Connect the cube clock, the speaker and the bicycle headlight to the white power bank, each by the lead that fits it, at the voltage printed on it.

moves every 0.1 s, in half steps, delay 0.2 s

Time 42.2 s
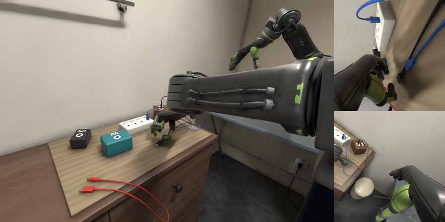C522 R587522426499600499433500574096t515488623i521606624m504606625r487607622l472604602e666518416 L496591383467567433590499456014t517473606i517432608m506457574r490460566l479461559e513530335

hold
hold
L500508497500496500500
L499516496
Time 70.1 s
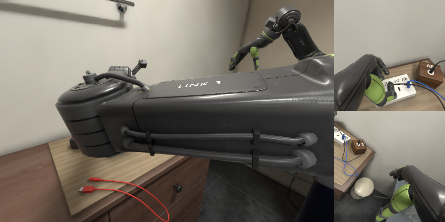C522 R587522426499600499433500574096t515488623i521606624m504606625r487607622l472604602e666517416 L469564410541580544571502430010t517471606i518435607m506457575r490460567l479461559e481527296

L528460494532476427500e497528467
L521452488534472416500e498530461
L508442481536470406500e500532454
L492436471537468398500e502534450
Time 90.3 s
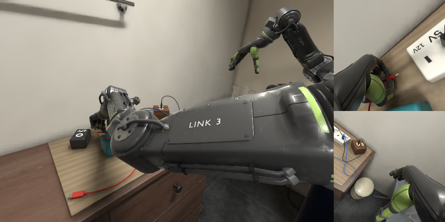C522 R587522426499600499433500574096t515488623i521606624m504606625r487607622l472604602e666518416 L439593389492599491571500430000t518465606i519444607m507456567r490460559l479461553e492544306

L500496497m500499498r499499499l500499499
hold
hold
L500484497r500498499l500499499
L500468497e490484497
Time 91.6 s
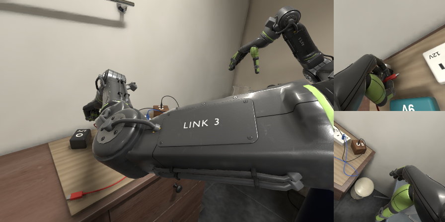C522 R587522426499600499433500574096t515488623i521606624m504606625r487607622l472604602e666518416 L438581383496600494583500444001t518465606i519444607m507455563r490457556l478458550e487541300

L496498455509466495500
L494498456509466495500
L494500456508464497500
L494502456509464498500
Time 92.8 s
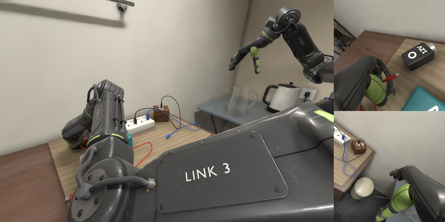C522 R587522426499600499433500574096t515488623i521606624m504606625r487607622l472604602e666518416 L434586355497599515597500522001t518465606i519444607m507455563r490457556l478458550e487552283

L497544467505474504500
L498538478504482502500t501497499i500504498
L501526489t500499500i500501500
L502516496500498500500t500501500i500499500
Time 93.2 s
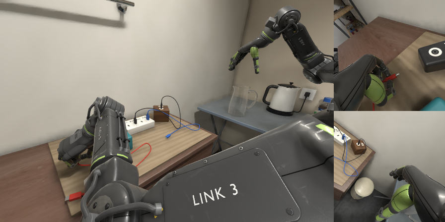C522 R587522426499600499433500574096t515488623i521606624m504606625r487607622l472604602e666518416 L432596347490598519589500546001t518465606i519444607m507455563r490457556l478458550e491558279

L502508499t500503500i500497500
Lt500505500i500495500
Lt499506501i499493500m500501505r500502504l500502504
Lt499505501m500501506r500501504l500501503
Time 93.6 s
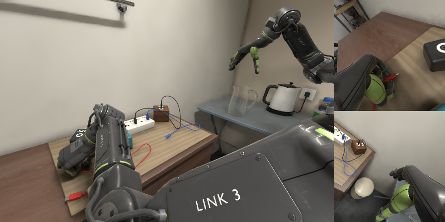C522 R587522426499600499433500574096t515488623i521606624m504606625r487607622l472604602e666518416 L433600346489597520587500548003t518467606i519442607m507455563r490457556l478458550e492559279

L502496499t499504500m500500506r500502507l501502505
L502492499m500500506r500500504l500501502
L500480497t500500501m500500505r500500503l500500502
L500468497t501497500r500500502l500500502
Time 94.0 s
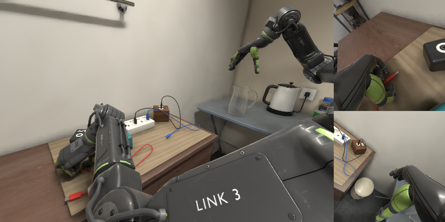C522 R587522426499600499433500574096t515488623i521606624m504606625r487607622l472604602e666518416 L433600346489597520588500548012t517473606i518436607m507456569r490459561l478460554e492559279

L500468497r500501503
L500474497r500500502
L499484498t500499500r500500501l500500502
Lr500500501e494492499
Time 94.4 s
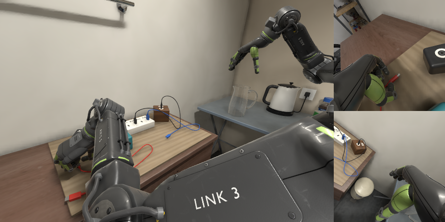C522 R587522426499600499433500574096t515488623i521606624m504606625r487607622l472604602e666518416 L433594346489597520588500548011t518472606i518435608m507456573r490459565l478460557e491558279

Ll501500501
Lm499500501l501500501
hold
hold
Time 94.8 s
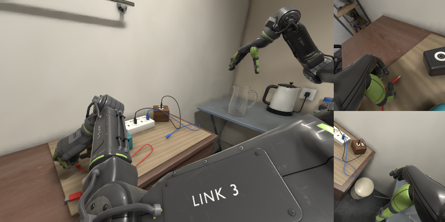C522 R587522426499600499433500574096t515488623i521606624m504606625r487607622l472604602e666518416 L432593346489597520588500548010t518470606i518435608m507456574r490460566l478460559e490557279

L502500499
hold
hold
L502498499
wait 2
L502494499497508500500
L500490500495516496500
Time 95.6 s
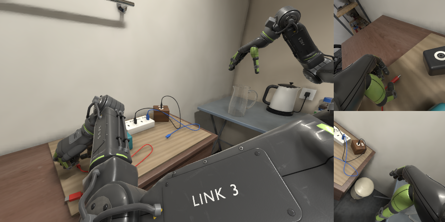C522 R587522426499600499433500574096t515488623i521606624m504606625r487607622l472604602e666518416 L433593346489597520588500548010t518470606i518435608m506456574r490460566l479460560e490557279

L497486500491528495500
L497482500486538495500
L498484501485544497500
L498488504485548497500
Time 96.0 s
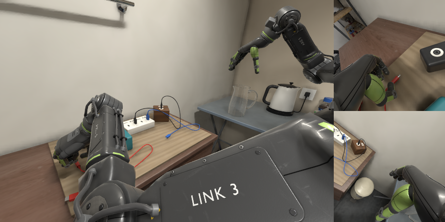C522 R587522426499600499433500574096t515488623i521606624m504606625r487607622l472604602e666518416 L433591346495599515594500534010t518470606i518435608m506456574r490460566l479460560e488554276

L500494503483548498500
L498496501482548499500
L500496503481548502500
L500496503482548503500
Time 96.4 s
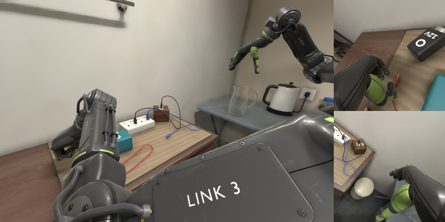C522 R587522426499600499433500574096t515488623i521606624m504606625r487607622l472604602e666518416 L432590347500600503600500498010t518470606i518435608m506456574r490460566l479460560e486551274

L501496502484548505500
L503496500485548507500e489482483
L504498502485548507500
L501498502485548509500
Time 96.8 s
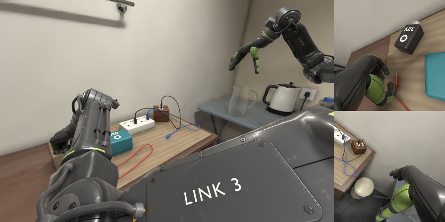C522 R587522426499600499433500574096t515488623i521606624m504606625r487607622l472604602e666518416 L432589347497600491594500466010t518470606i518435608m506456574r490460566l479460560e484549271

L504498502486548511500
L503496500487548513500
L503498500489546511500
L503498498490546513500
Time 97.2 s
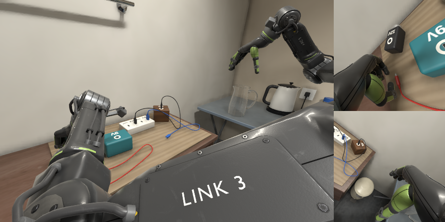C522 R587522426499600499433500574096t515488623i521606624m504606625r487607622l472604602e666518416 L432589348485597482575500434010t518470606i518435608m506456574r490460566l479460560e483546268

L504498499491548515500
L503498498492548516500
L503498498495548516500
L505500496495548516500
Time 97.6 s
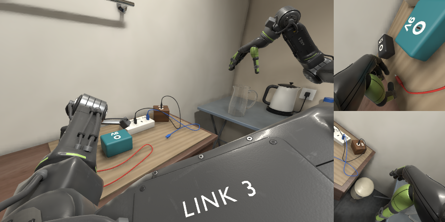C522 R587522426499600499433500574096t515488623i521606624m504606625r487607622l472604602e666518416 L432589348468593482547499412010t518470606i518435608m506456574r490460566l479460560e482544263

L503498498496548518500
L503498498499548518500
L502498496501548517500
L501498494502548516500
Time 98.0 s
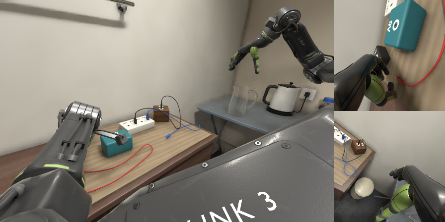C522 R587522426499600499433500574096t515488623i521606624m504606625r487607622l472604602e666518416 L432589348452587494512499401010t518470606i518435608m506456574r490460566l479460560e482541256

L502500493503548518500
L501500494506548518500
L501502494505548516500
L499504496507546515500
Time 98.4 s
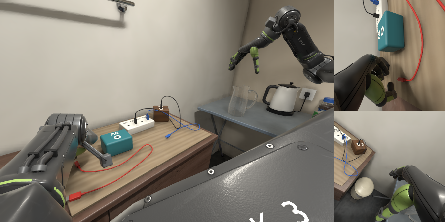C522 R587522426499600499433500574096t515488623i521606624m504606625r487607622l472604602e666518416 L432588348442580515475500403010t518470606i518435608m506456574r490460566l479460560e482538250

L499508496509546515500
L500510497511544514500
L500508497509534511500
L502506499506522508500
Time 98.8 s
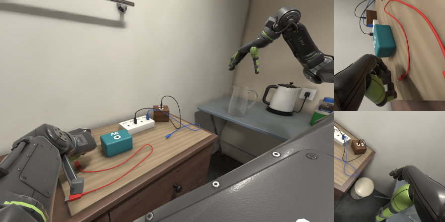C522 R587522426499600499433500574096t515488623i521606624m504606625r487607622l472604602e666518416 L431590348442572539444500417010t518470606i518435608m506456574r490460566l479460560e483539249

L502502499504512505500
hold
hold
hold
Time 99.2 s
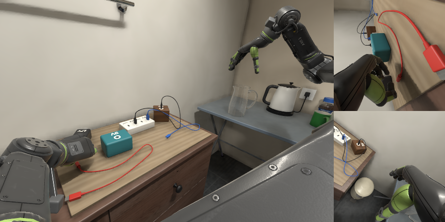C522 R587522426499600499433500574096t515488623i521606624m504606625r487607622l472604602e666518416 L431591348447566553429500429010t518470606i518435608m506456574r490460566l479460560e484544251

hold
hold
L501496502
hold
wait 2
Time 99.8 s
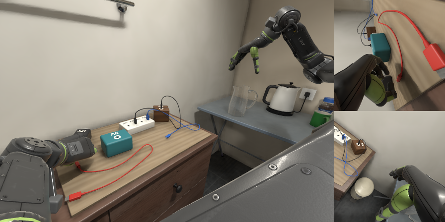C522 R587522426499600499433500574096t515488623i521606624m504606625r487607622l472604602e666518416 L431591349447566553429500429010t518470606i518435608m506456574r490460566l479460560e484544251

L500508497500502500500
L500518497
L500522497500502500500
L499520498
L499518498
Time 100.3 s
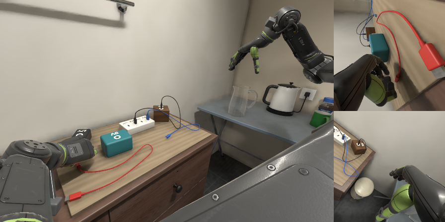C522 R587522426499600499433500574096t515488623i521606624m504606625r487607622l472604602e666518416 L431593348448566554428500430010t518470606i518435608m506456574r490460566l479460560e485545252

L502514499
L502510499
L502506499e498498504
hold
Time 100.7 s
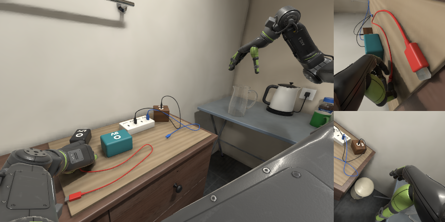C522 R587522426499600499433500574096t515488623i521606624m504606625r487607622l472604602e666518416 L431598348448566554428500431010t518470606i518435608m506456574r490460566l479460560e486548254

hold
hold
L502504499500502500500t500495501i500504501
hold
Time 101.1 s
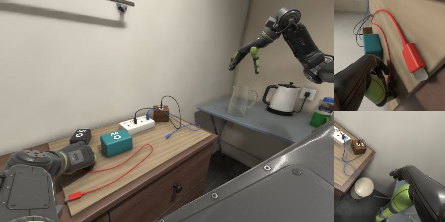C522 R587522426499600499433500574096t515488623i521606624m504606625r487607622l472604602e666518416 L431598348448566554428500430010t517470606i518435607m506456574r490460566l479460560e485547254

L500504497500500500500t501496500i501505500
Li501505500
Lt501499500i501505500
Lt500503500i500505500
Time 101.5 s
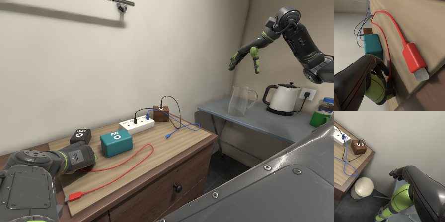C522 R587522426499600499433500574096t515488623i521606624m504606625r487607622l472604602e666518416 L431598349448566555428500431004t517466606i518438608m506456574r490460566l479460560e485547254

Lt500504500i500505500
Li500505500
Li501505500
Li501506499
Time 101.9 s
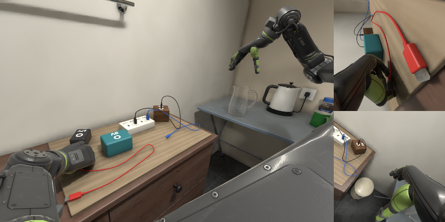C522 R587522426499600499433500574096t515488623i521606624m504606625r487607622l472604602e666518416 L431598349448566555428501431004t517468606i518442608m506456574r490460566l479460560e485547254

hold
Lt501495498i501504497r500500499
Lt502485493i503512492m500500497r500500497l500500498
L501506494t503478488i504519486
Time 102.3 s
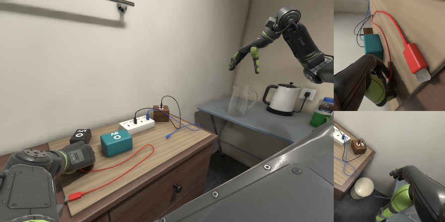C522 R587522426499600499433500574096t515488623i521606624m504606625r487607622l472604602e666518416 L431598349448566555428501431003t517469606i519445608m506456574r490460566l479460560e485547254

L502502496t503477486i505522484m500500497r500500497l501500497
L502498496t503476485i505523483m500500497r500500497
L500490497i505523482m500500497r500500497l501500498
L500476497t503476483m500500497r500500497l500500498
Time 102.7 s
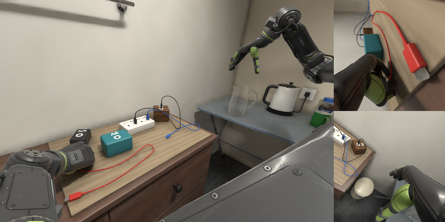C522 R587522426499600499433500574096t515488623i521606624m504606625r487607622l472604602e666518416 L431598348448566555428500431001t517466607i519445608m506456571r490460563l479460557e485547254

L502466499t503477484i505522482m500500497r500500497l500500498
L502468499t502482488i504519486m500500497l500500498
L502478499t502486491i503515489m500500497r500499497l500499498
Lt501489493i502513492m500500497l500499498
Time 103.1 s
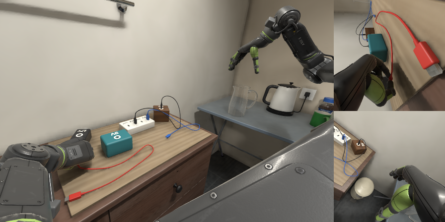C522 R587522426500600499433500574096t515488623i521606624m504606625r487607622l472604602e666518416 L431593348448566554428500431000t517466607i519445609m506456567r490460559l479460554e485545252

Lm500500497l500499498
Lm500499498r499499499
hold
hold
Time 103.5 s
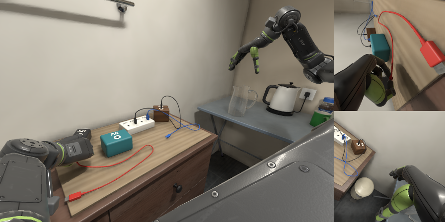C522 R587522426499600499433500574096t515488623i521606624m504606625r487607622l472604602e666518416 L431592348448566554428500431000t517466607i520446609m506456563r490459557l478459552e484544252

L501492502498496497500t502489494i501513491r500498499l500499499
L501488504495490494500
L497480510491484492500
L497476515487478487500
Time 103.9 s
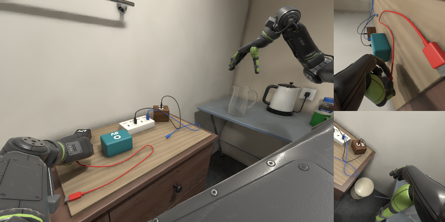C522 R587522426500600499433500574096t515488623i521606624m504606625r487607622l472604602e666518416 L431591349448568552429501429001t517466607i520446609m506455562r490457556l478458551e484544252

L496472518487474483500
L495476516488472481500
L495480516488472481500
L495484516487472480500
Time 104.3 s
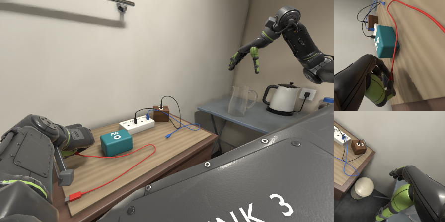C522 R587522426500600499433500574096t515488623i521606624m504606625r487607622l472604602e666518416 L430587352448577537443501418001t517466607i519446609m506455562r490457556l478458550e481539254

L495486516488472479500e487478535
L492486516491470479500
L495486516493470478500
L494488515493472478500
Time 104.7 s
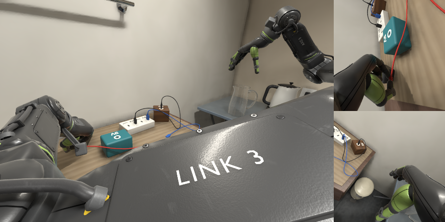C522 R587522426500600499433500574096t515488623i521606624m504606625r487607622l472604602e666518416 L428584355455587519461500408001t517466607i519446609m506455562r490457556l478458550e479534261

L492488516494472479500
L492488516496472478500
L494488515497472477500
L493488513498472478500
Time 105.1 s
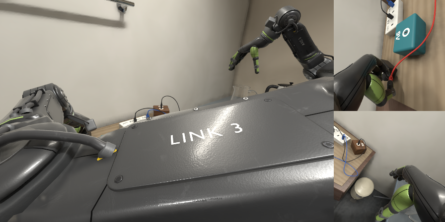C522 R587522426499600499433500574096t515488623i521606624m504606625r487607622l472604602e666518416 L427582358468595506483500402001t517466607i519446609m506455562r490457556l478458550e477532269

L493488513498472478500
L491488515500472477500
L491488515503474478500
L493488513503472478500
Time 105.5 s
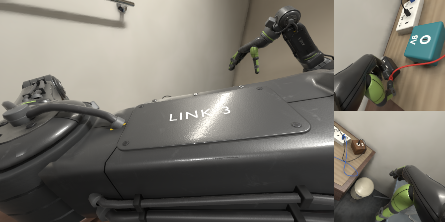C522 R587522426499600499433500574096t515488623i521606624m504606625r487607622l472604602e666518416 L426581361485599499504500400001t517466607i519446609m506455562r490457556l478458550e477530277

L494490512503472478500
L491490512504472479500
L491490512507472479500
L493490511508472478500
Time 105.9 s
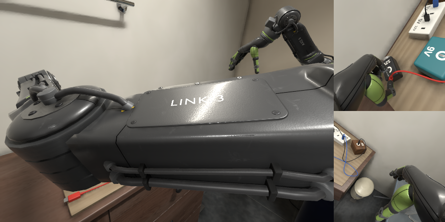C522 R587522426499600499433500574096t515488623i521606624m504606625r487607622l472604602e666518416 L424579365503600500525499403001t517466607i519446609m506455562r490457556l478458550e478528285

L493490511508472478500
L493490511510472480500
L493490511511472481500
L493492511511472481500
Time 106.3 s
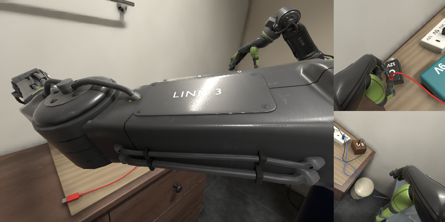C522 R587522426499600499433500574096t515488623i521606624m504606625r487607622l472604602e666518416 L423577368519598508545499411001t517466607i519446609m506455562r490457556l478458550e479527291

L495494509514474482500
L495496509514472482500
L493498508515472483500
L495496509518472484500
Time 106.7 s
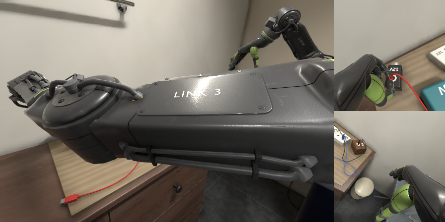C522 R587522426499600499433500574096t515488623i521606624m504606625r487607622l472604602e666518416 L421576371529593522563499422001t517466607i519446609m506455562r490457556l478458550e480527293

L496496508518472484500
L496498508516472485500e497510480
L496500508517474487500
L496502505519476488500
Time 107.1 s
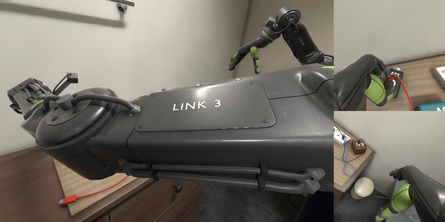C522 R587522426499600499433500574096t515488623i521606624m504606625r487607622l472604602e666518416 L420575374534585540578498438001t517466607i519446609m506455562r490457556l478458550e480530290

L498508504515480491500
L500514503508486494500
L501516502503494498500
L503514500503498500500
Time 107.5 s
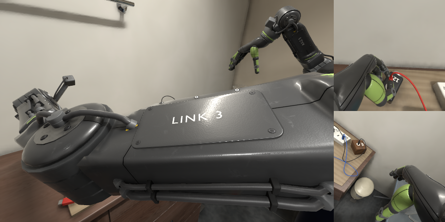C522 R587522426499600499433500574096t515488623i521606624m504606625r487607622l472604602e666518416 L419577376533577555587498451001t518466607i519446609m506455562r490457556l478458550e479533285

L502506499
L500498497500500500500
hold
hold
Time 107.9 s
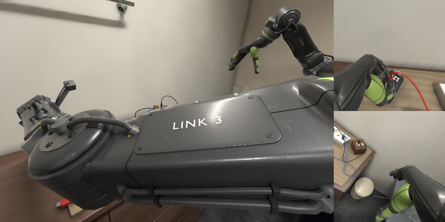C522 R587522426499600499433500574096t515488623i521606624m504606625r487607622l472604602e666518416 L419580377532576557588498453001t518466607i519446609m506455562r490457556l478458550e480535285

hold
hold
hold
hold
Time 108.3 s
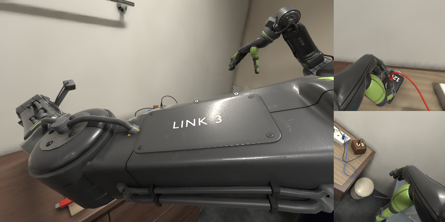C522 R587522426499600499433500574096t515488623i521606624m504606625r487607622l472604602e666518416 L419579377532576557588498453001t518466607i519446609m506455562r490457556l478458550e480535286

hold
L503500498
L503500498501500502500
L502502499
L502502499501500502500
